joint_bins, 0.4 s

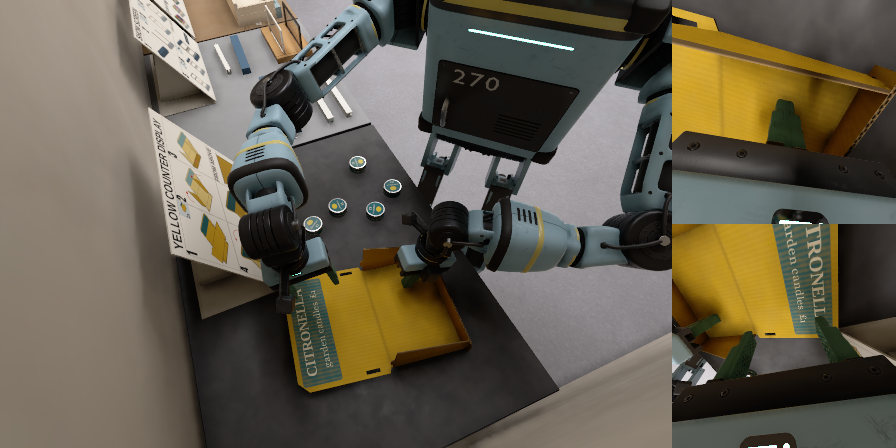R joints 89 26 -68 64 -99 94 -6, 580 -195 912, -14 17 -98, 63 -75 -22, 75. L joints 74 13 -84 93 48 -75 -61, 438 -40 795, 18 -20 -96, -62 74 -27, 0. Torso joints 465. Base. Camera 819 3 1551, -50 -29 -82, -44 90 -4

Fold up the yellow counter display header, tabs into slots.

121 105 124 51 125 105 74 174 128 128 128 128 128 128 128 0 128 128 128 128
